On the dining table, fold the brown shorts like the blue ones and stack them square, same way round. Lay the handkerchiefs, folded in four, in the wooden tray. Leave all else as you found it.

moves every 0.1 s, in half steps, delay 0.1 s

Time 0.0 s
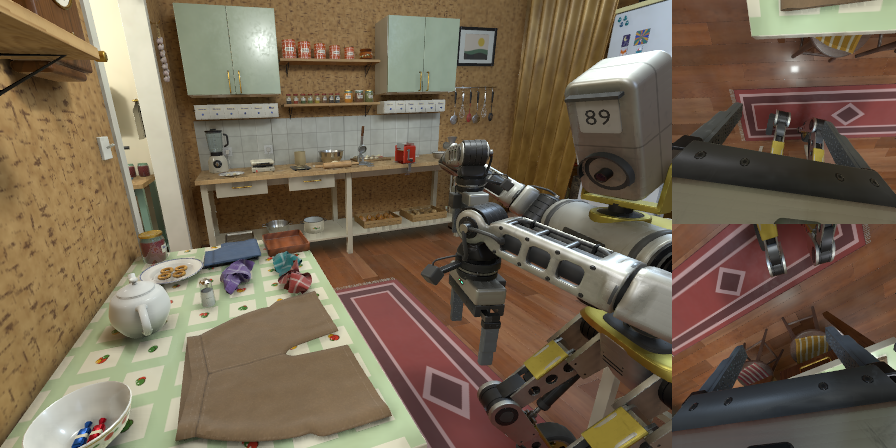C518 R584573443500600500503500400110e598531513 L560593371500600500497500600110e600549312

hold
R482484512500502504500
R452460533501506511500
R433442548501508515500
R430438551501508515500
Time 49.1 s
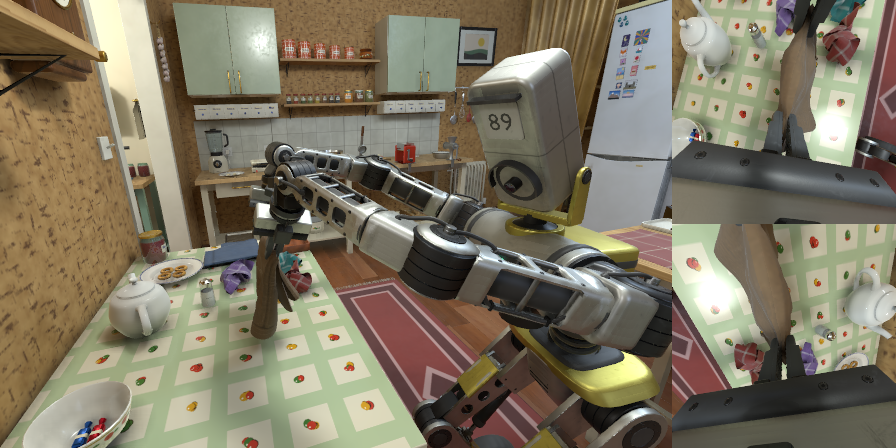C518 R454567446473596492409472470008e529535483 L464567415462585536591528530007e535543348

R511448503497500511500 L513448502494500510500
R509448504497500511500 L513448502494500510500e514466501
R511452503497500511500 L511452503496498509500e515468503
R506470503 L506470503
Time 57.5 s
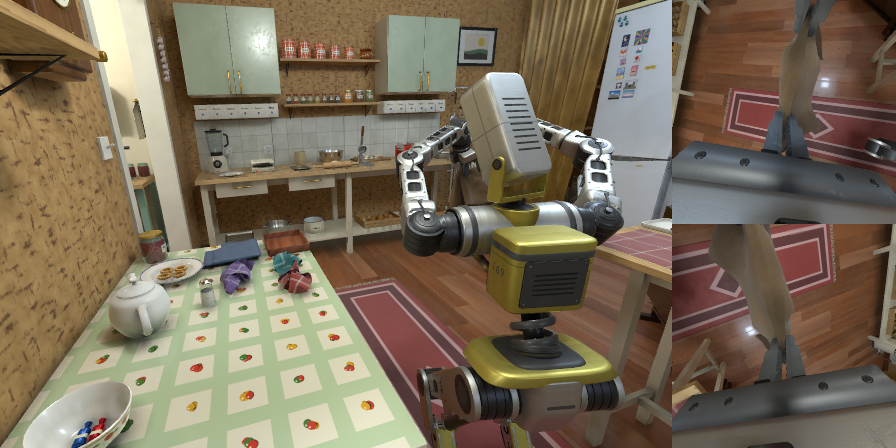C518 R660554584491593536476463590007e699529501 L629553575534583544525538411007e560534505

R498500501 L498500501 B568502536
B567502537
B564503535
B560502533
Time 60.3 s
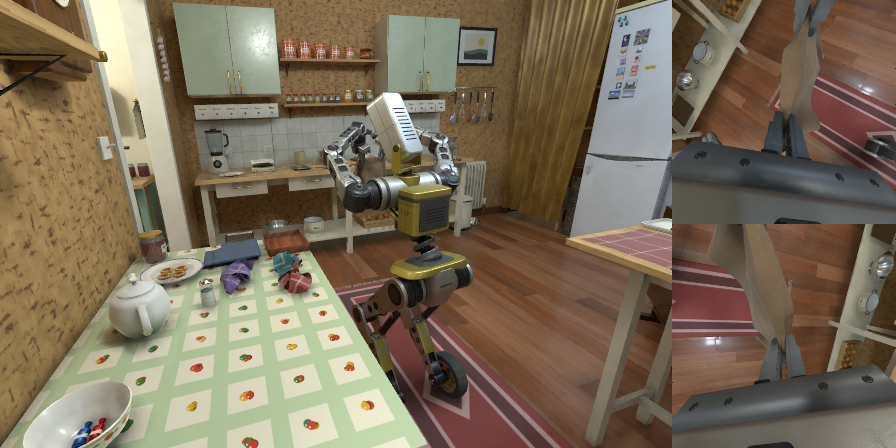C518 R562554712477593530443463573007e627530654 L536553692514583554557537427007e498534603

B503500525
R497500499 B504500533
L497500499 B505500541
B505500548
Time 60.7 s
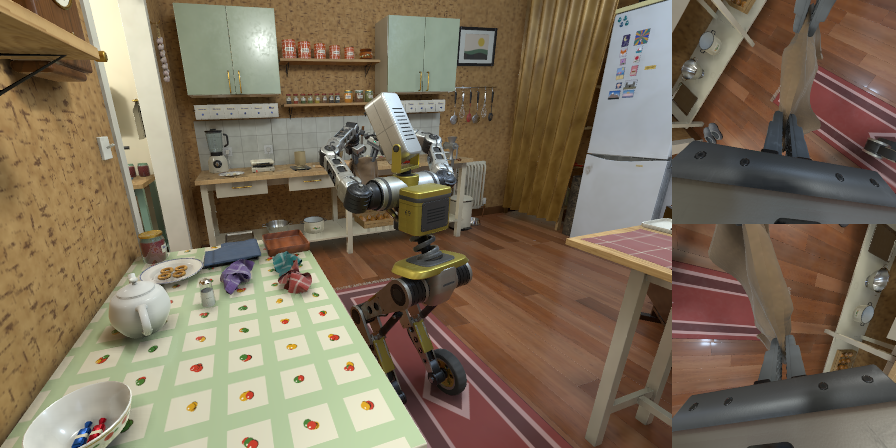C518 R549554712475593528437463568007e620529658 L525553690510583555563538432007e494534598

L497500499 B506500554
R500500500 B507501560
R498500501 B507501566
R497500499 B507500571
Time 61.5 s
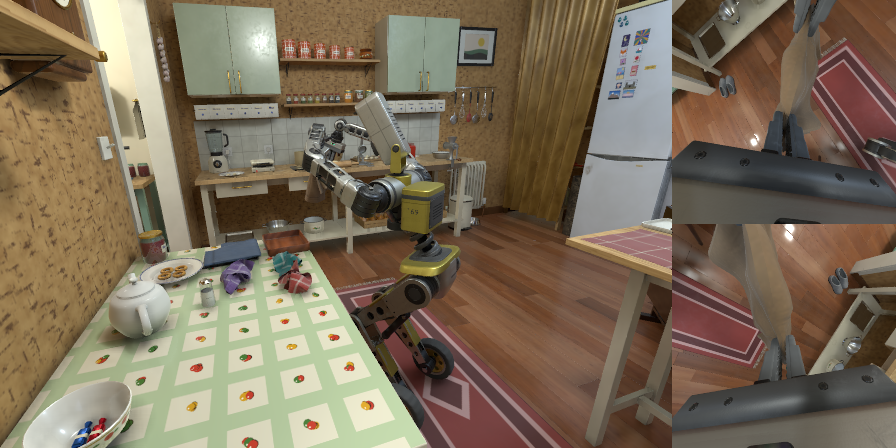C518 R485554694466593516416463539007e574529672 L472553665488583555584537461007e479534570

R500498500 B509500584
B509501585
B509501585
B509501583
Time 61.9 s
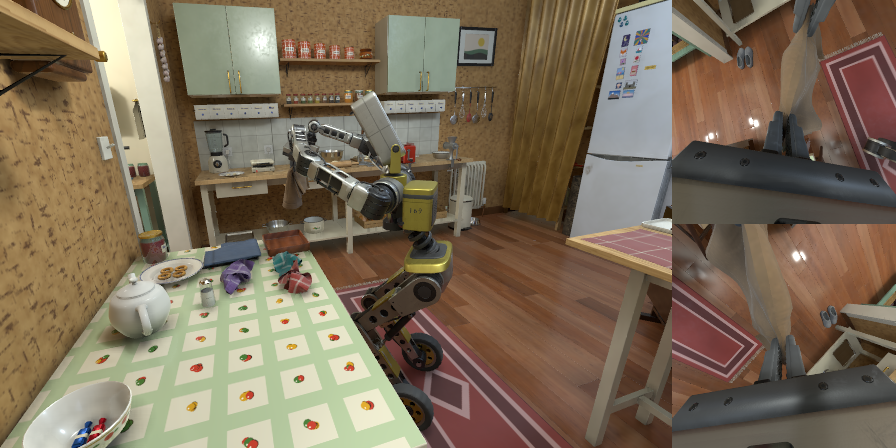C518 R451554671463593507409463517007e542529671 L445553639475583550591537483006e475534549

B508500581
B508500578
B508501574
B508501570
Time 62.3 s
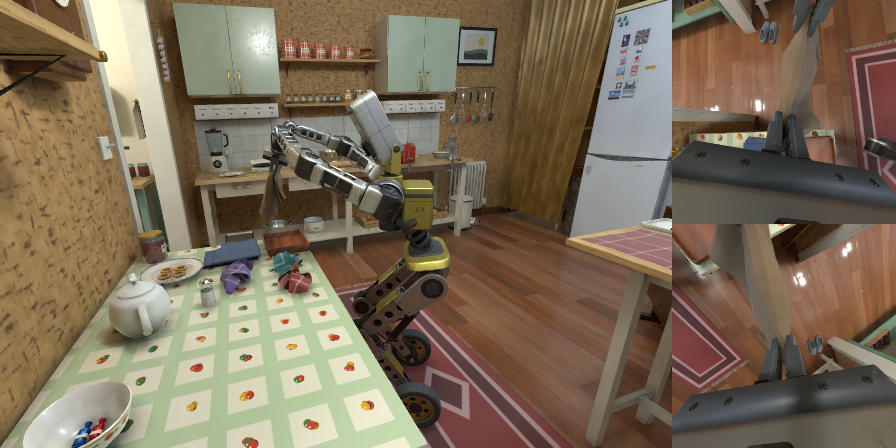C518 R424554641463593498407463495007e512529663 L426553609464583543593537506006e477534528

B507501566
B506500560
R501500502 B505500553
R502500504 B505500547
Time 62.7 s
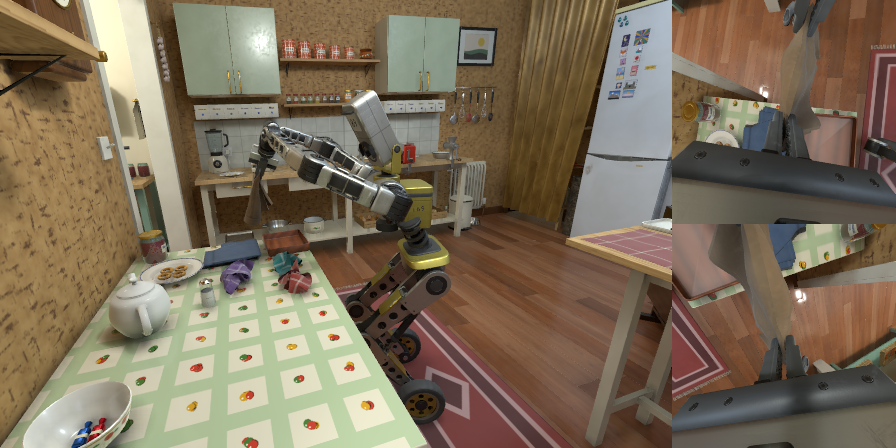C518 R409554614464593491410463477007e490529651 L417553582457583535590537523006e482534512

L501500502 B505500540
B504500533
B502500525
R501498502 B501500517
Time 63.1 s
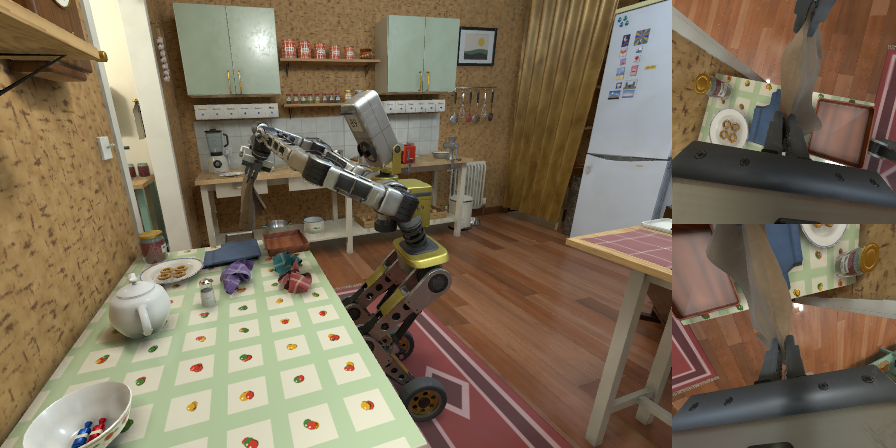C518 R402554596465593487413463467007e478529642 L413553566453583530587537533006e487534503

R502498504 L501498502 B501500508
hold
hold
R500500500
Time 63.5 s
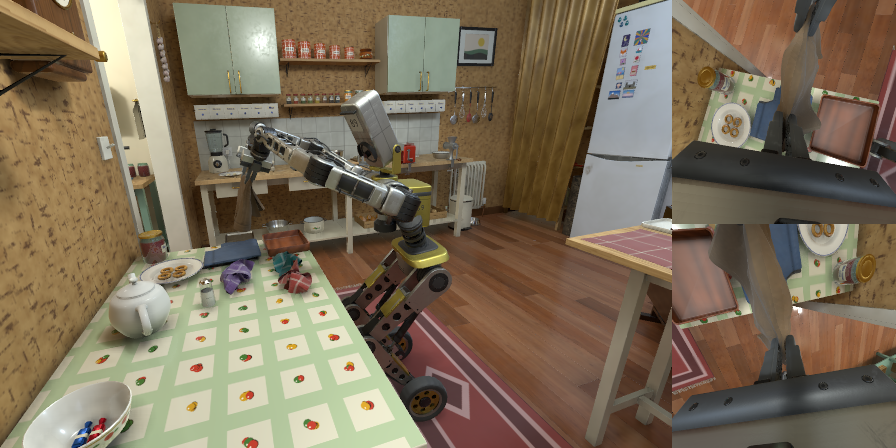C518 R401554593465593486414463465007e475529639 L413553563452583529586537535006e488534501

hold
L500500500
hold
hold
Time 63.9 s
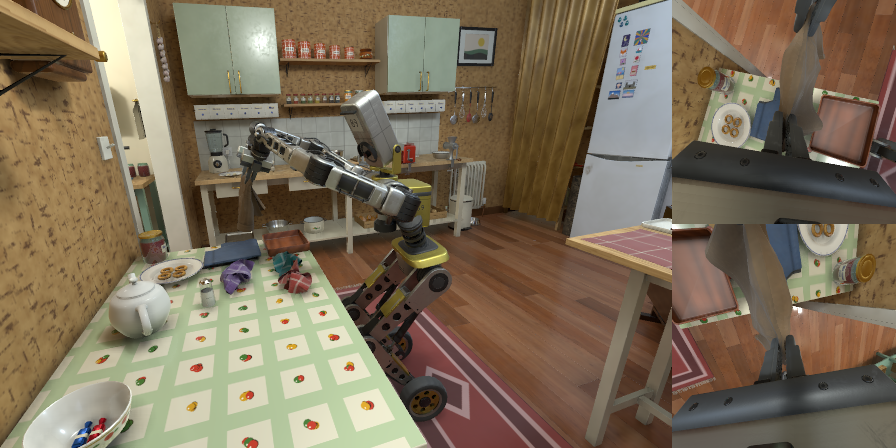C518 R401554593465593486414463465007e475530640 L413553563452583529586537535006e488534501

hold
hold
hold
hold
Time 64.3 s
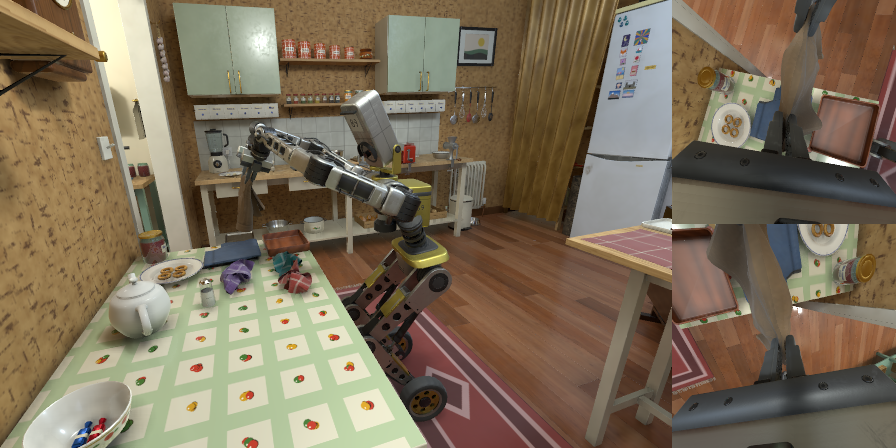C518 R401554593465593486414463465007e475530639 L413553563452583529586537535006e488534501

hold
hold
hold
hold
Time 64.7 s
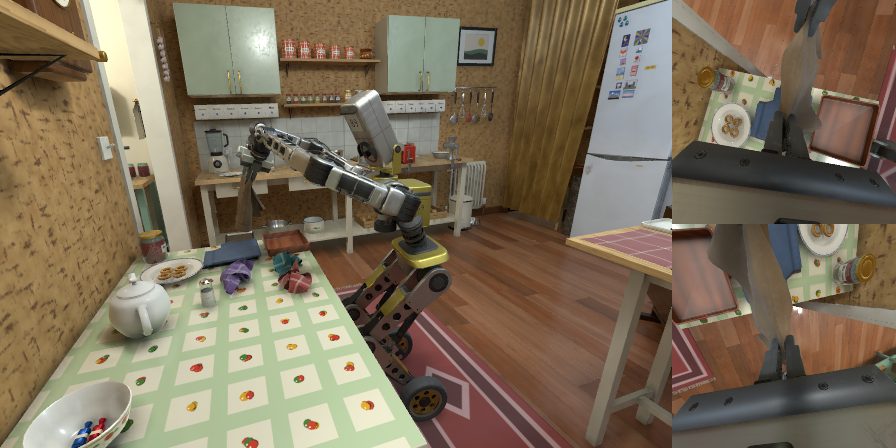C518 R401554593465593486414463465007e475530639 L413553563452583529586537535006e488534501

hold
hold
hold
hold
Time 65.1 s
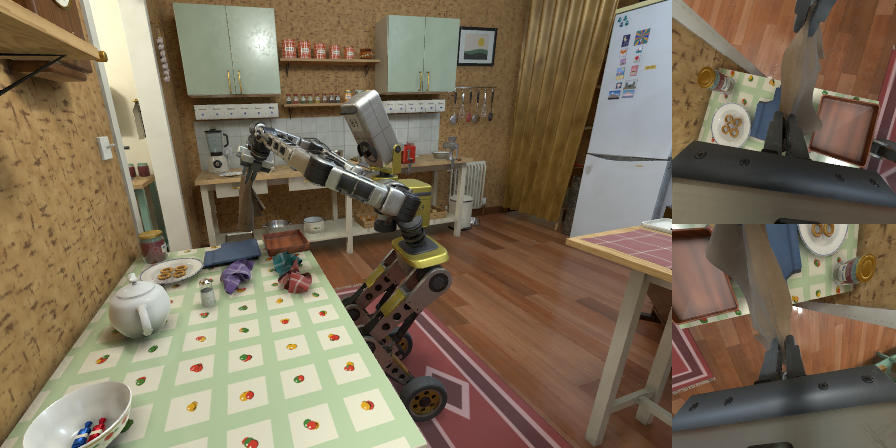C518 R401554593465593486414463465007e475530639 L413553563452583529586537535006e488534501

hold
hold
hold
hold
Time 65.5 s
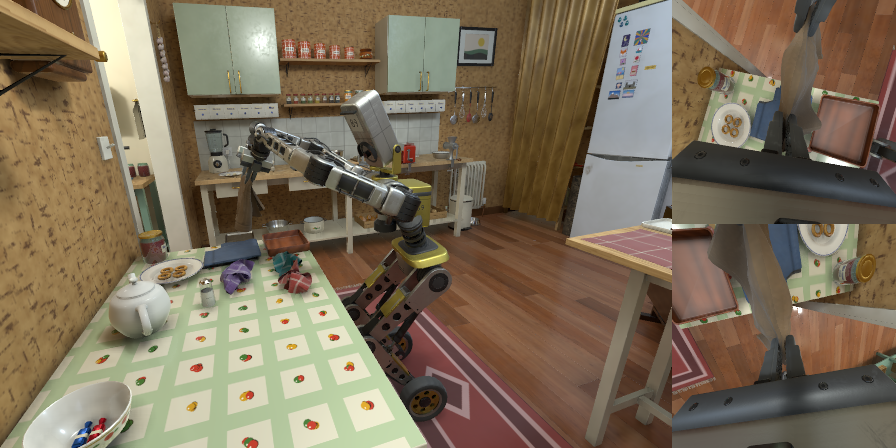C518 R401554593465593486414463465007e475530639 L413553563452583529586537535006e488534501

hold
hold
R485504485498500505500 L485504485498500505500
R470510470495502512500 L468510470495502512500
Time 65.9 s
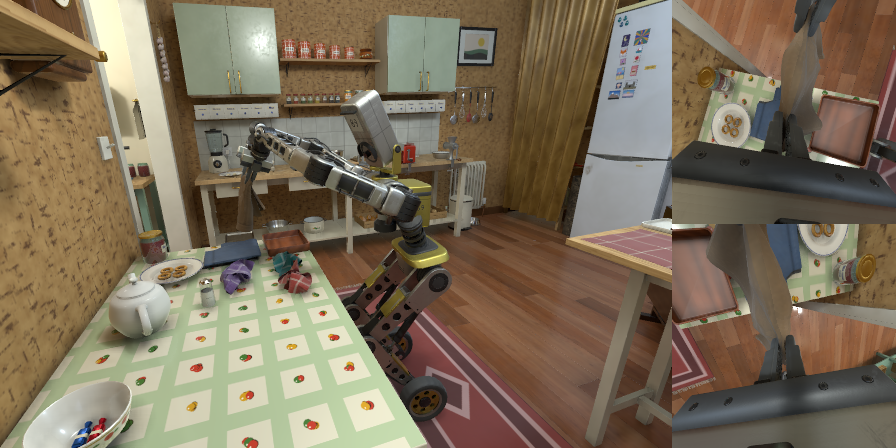C518 R401554593465593486414462465007e475530639 L413553563452583529586538535006e488534501

R461514462497502515500 L460514460494502514500
R462512464497502515500 L461512462494500514500
R462510464495502516500 L462510464494500514500
R463512465494500514500 L462510464494502514500
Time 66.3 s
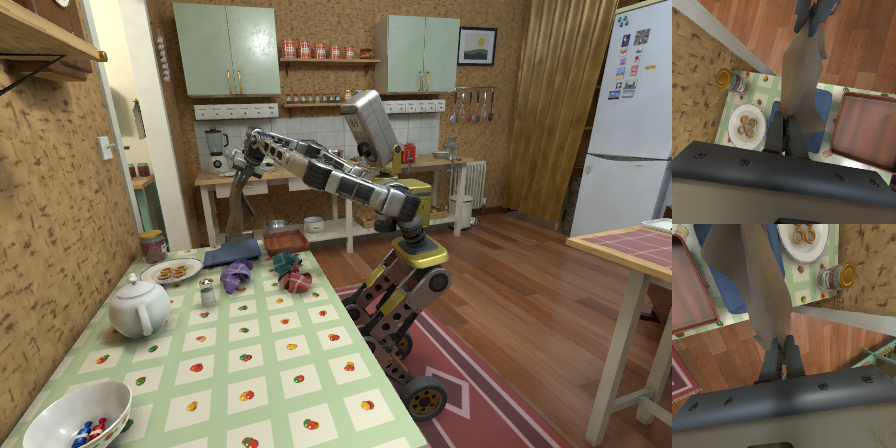C518 R393557586455588484418452468007e472531636 L405556555444578526582548532006e488536497

R462512464494500514500 L461512462494502514500
R462510464495502516500 L462512464494500514500
R463510465495502516500 L462510464494500514500
R463512465497502515500 L461510462494502514500
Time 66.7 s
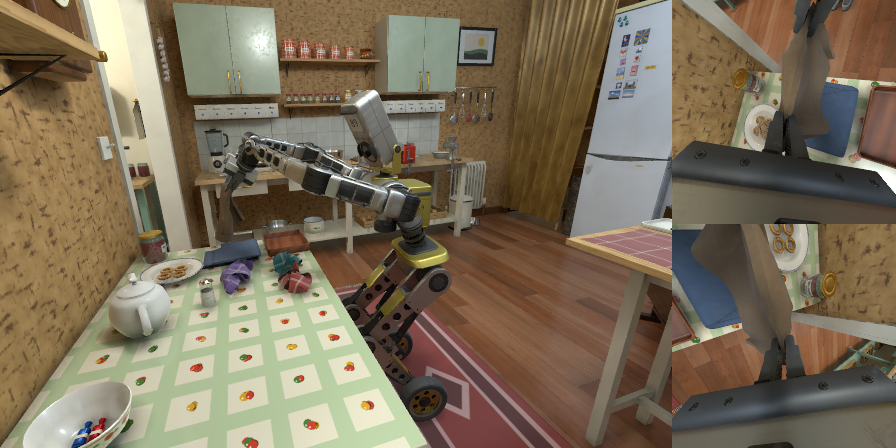C518 R385559578446582481424443471007e470533631 L396559548436573524577557529006e487540494

R462512464497502515500 L461510462495502516500e498512483
R463510465495502516500 L462510464495500516500e498508488
R463510465494502514500 L463510465494500514500
R463510465494502514500 L462510464494500514500
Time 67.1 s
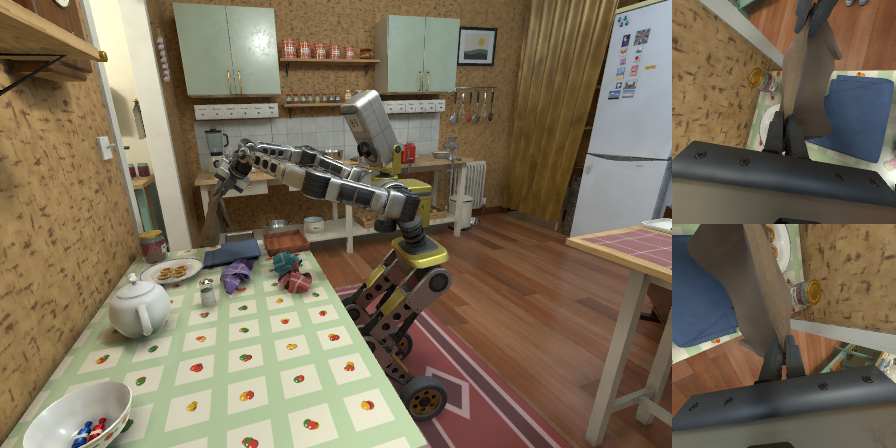C518 R376562571437575480430434474007e467536625 L388561540429567522570566526006e486542491

R463510465495502516500 L461510462494502514500
R467508468497502515500 L466510466496502514500
R478506480499500510500 L478506480498500508500
hold
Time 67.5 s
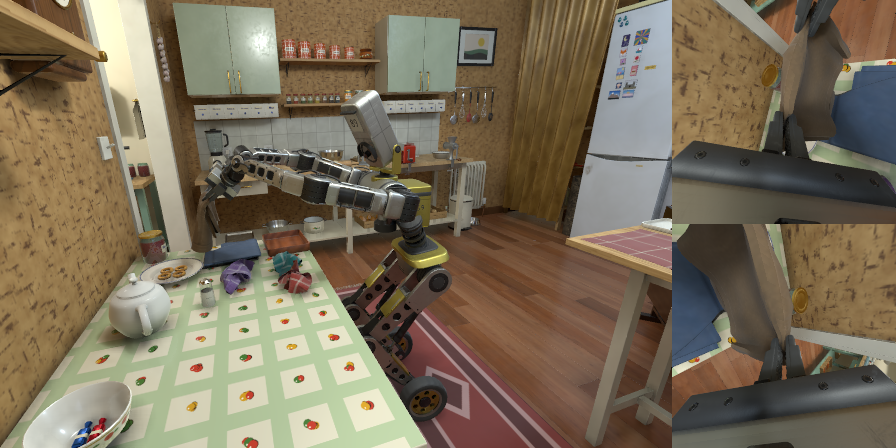C518 R369564563430568479436426476007e465539618 L380563533423560521564573523006e485546490

R499498503498500501500 L500498500499500503500
hold
hold
R500500500
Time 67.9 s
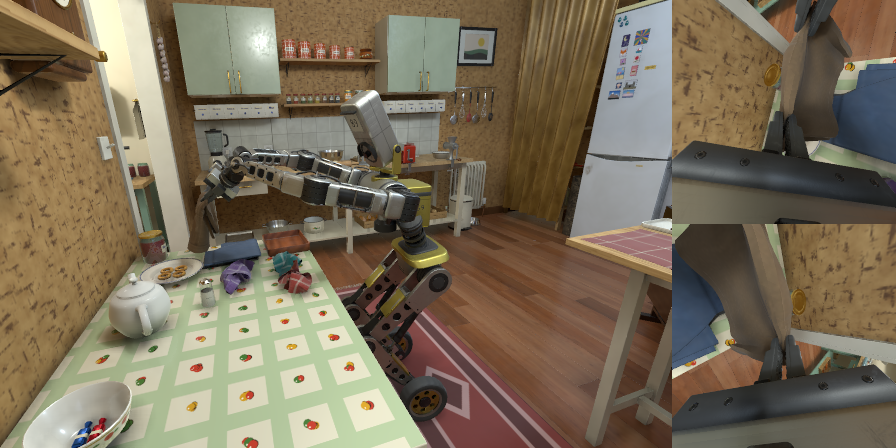C518 R369564563429567478437426477007e465540617 L380563532422559520563574523006e485547489

hold
hold
hold
L500498500
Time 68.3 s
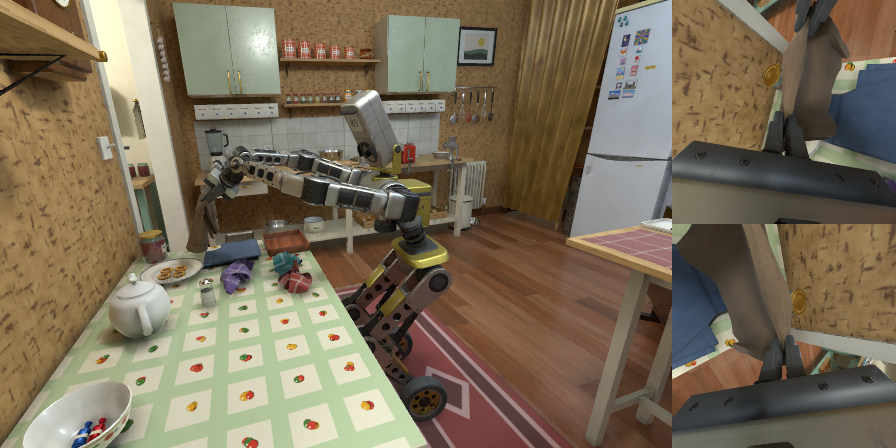C518 R369564563429567478437426477007e465540617 L380563532422559520563574523006e485547489

hold
hold
hold
hold
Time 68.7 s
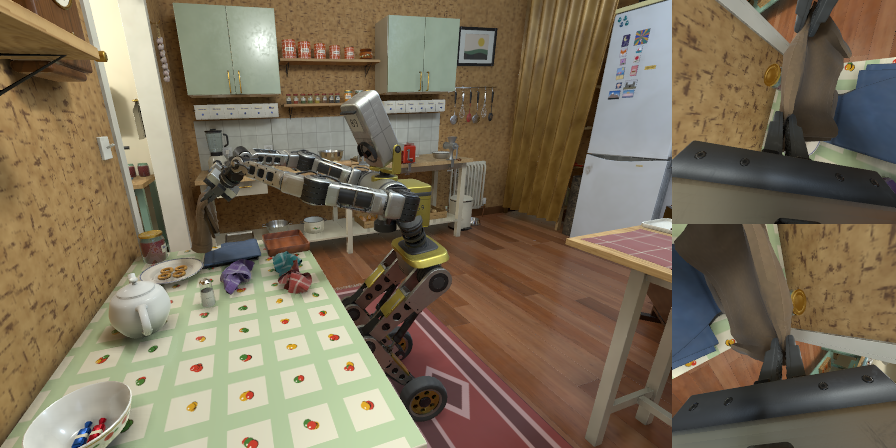C518 R369564563429567478437426477007e465540617 L380563532422559520563574523006e485547490

hold
hold
hold
R500500500
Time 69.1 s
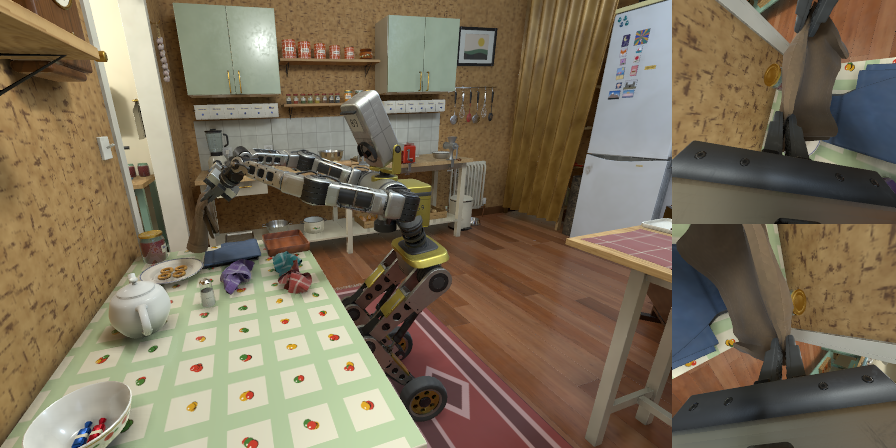C518 R369564563429567478437426477007e465540617 L380563532422559520563574523006e485547490

hold
hold
hold
hold
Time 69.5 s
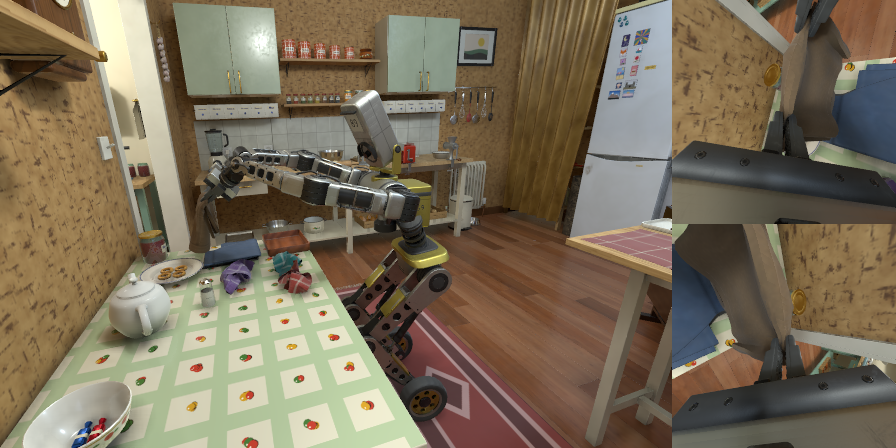C518 R369564563429567478437426477007e465540617 L380563532422559520563574523006e485547490

hold
hold
hold
hold
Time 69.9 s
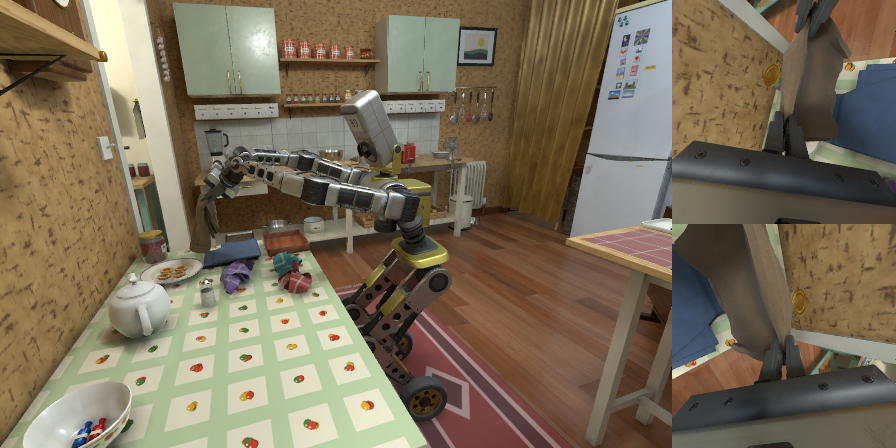C518 R369564563429567478437426477007e465540617 L380563532422559520563574523006e485547490

hold
hold
R484508495497500511500 L486510494496500509500
R469518489494500519500 L469518489494500519500
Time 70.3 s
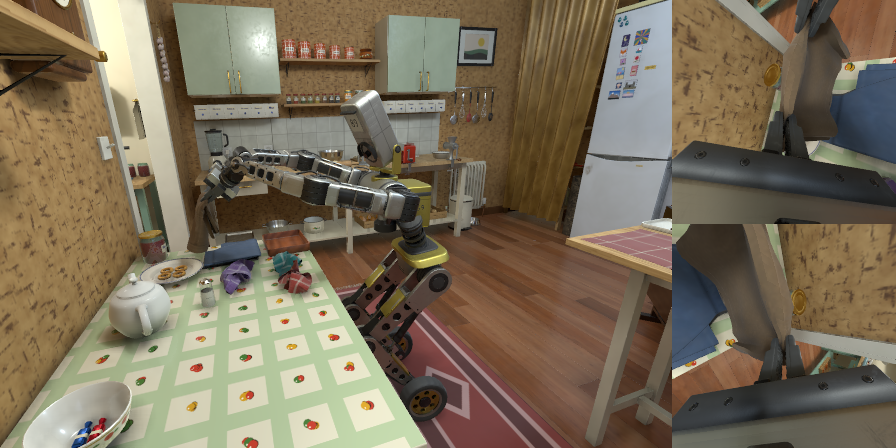C518 R368564563429566478438425477007e465540617 L379563532422559520562575523006e485547490

R462526489494500522500 L461524487493500524500
R464522488492500523500 L463522486493500524500
R464520488493502524500 L463522486492500523500
R467522489494500522500 L466524487493498520500
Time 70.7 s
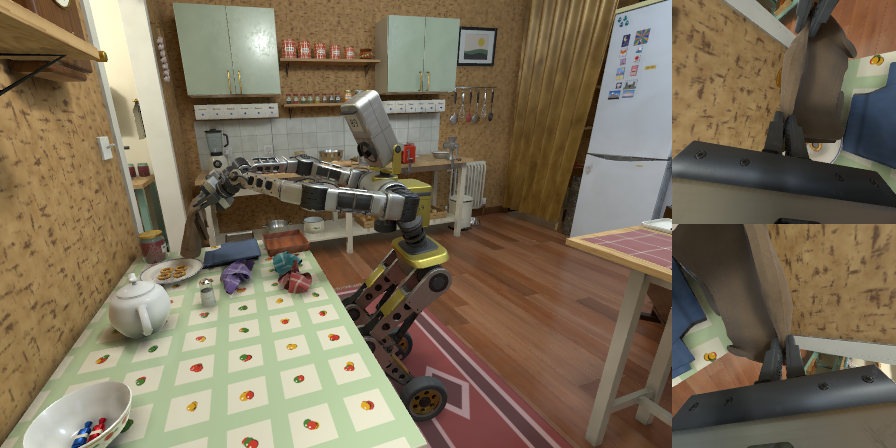C518 R361569561419553475451415481007e463545617 L372568530413546518549585519006e484552489

R486528494496500514500 L484526495496500514500
R506532503 L506532503e501510481
R514532506 L515532503e504504478
R515534508e501498520 L516534505e503506480
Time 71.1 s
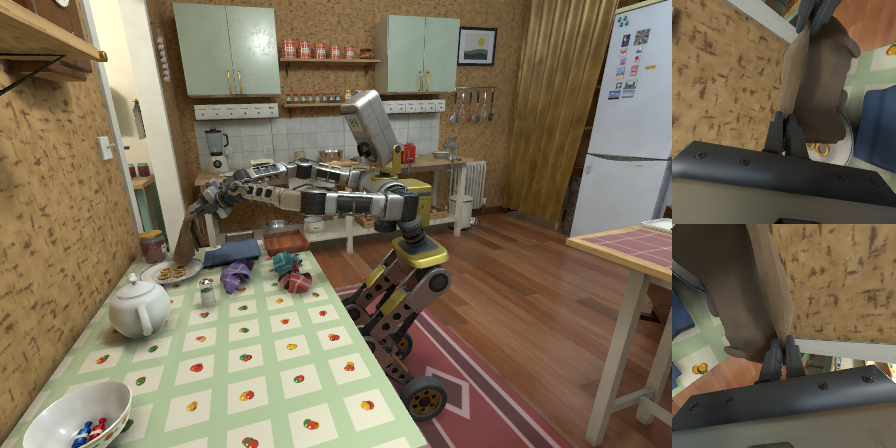C518 R359575560415546474458411483007e462548618 L369575529410540517542589517006e483556489

R518536508 L517534507
R521530509 L523532508
R524532510501500497500 L525532509501498497500
R525532509 L525532509
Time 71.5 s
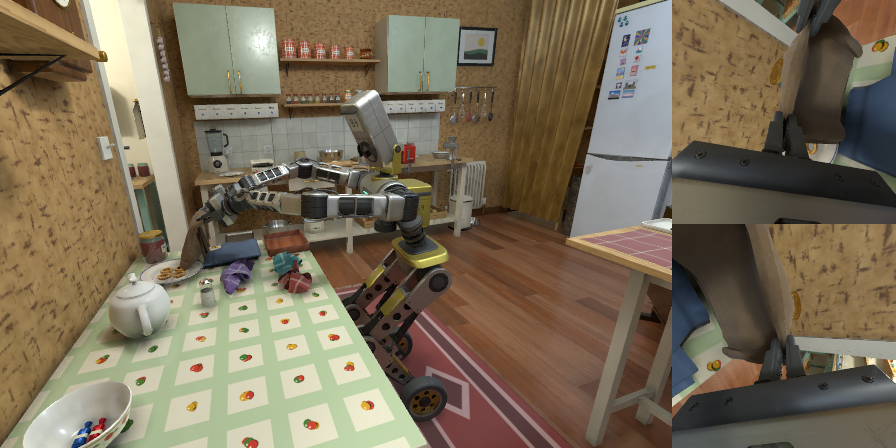C518 R363582562415546474457411483007e463548623 L374582531410540517543589517006e484558484

R528530510501500497500 L528530510501500497500
R531528511503500496500 L531530511501500497500
R532528512502500495500 L532528512502500495500
R533526514502500495500 L533528511502500495500
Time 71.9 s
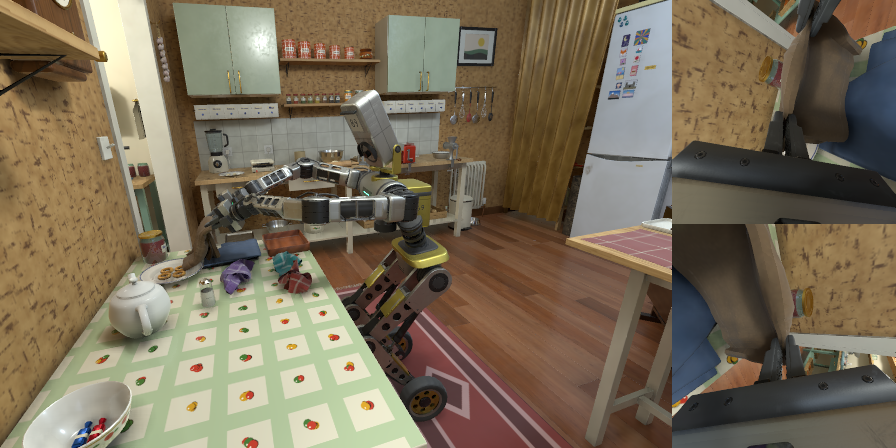C518 R369589563416548474455413482007e464549628 L380588533411542517545588518006e485560480

R538528516502500495500 L537526514502500495500
R541526517502500495500 L541526517502500495500
R543526516503500494500 L543524516501500493500e506500486
R540522515503500494500 L542524514501500493500e508498485
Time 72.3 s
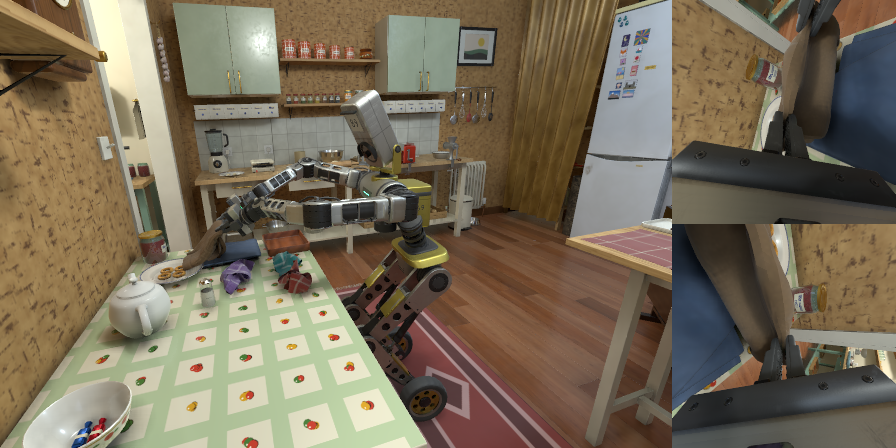C518 R377595567418552475451415481007e465550635 L388594536413546517549585519006e487562476

R525514509 L527514508
R509506504 L509506504502500499500
hold
hold
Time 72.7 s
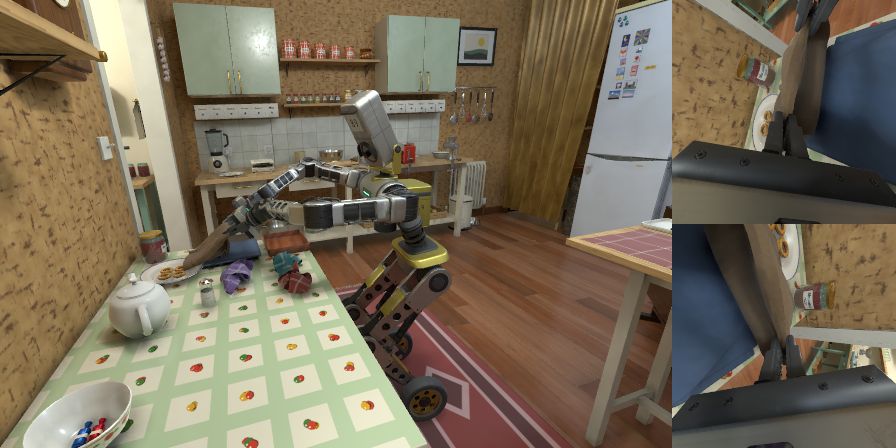C518 R382597568420554475449416480007e466550639 L393597537414548518551584520006e488562474

hold
hold
R517512507500500496500 L517510507500500496500
R537524514502500492500 L536522512502500492500
R544528519504500491500e510494522 L545528517502500492500
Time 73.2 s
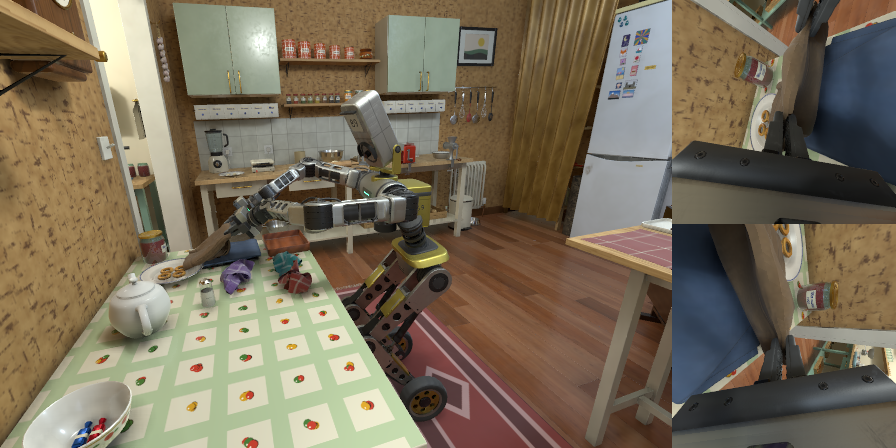C518 R384599569421556475448417480007e467550639 L395598538415550518553583520006e488563474

R543526516504500491500 L543528516502500492500
R537526514503500489500 L539528513503500489500
R533528514503500489500 L534528513505500488500
R532526512503502489500 L532526512505500488500
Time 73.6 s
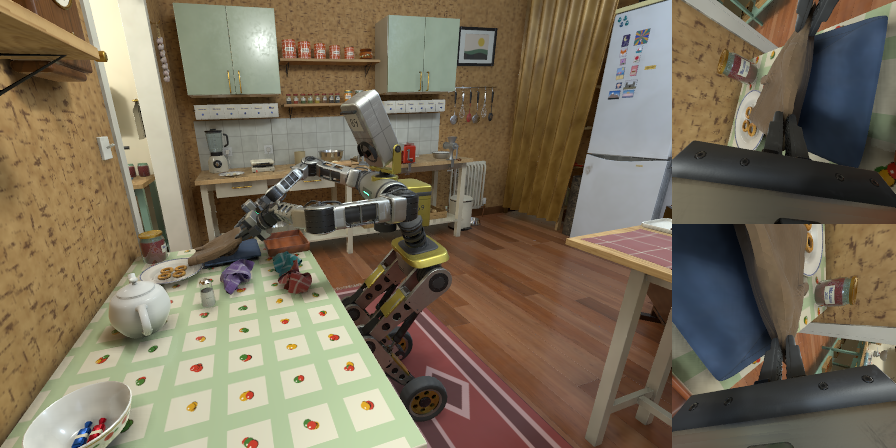C518 R393605572425562477442422478007e469549644 L404604541419555519558579522006e489565472

R531526511503502489500 L531526511503500489500
R525524509503500489500 L527526508503500489500
R523524508503500489500 L523524508503500489500
R521524509504500491500 L521522509503500489500
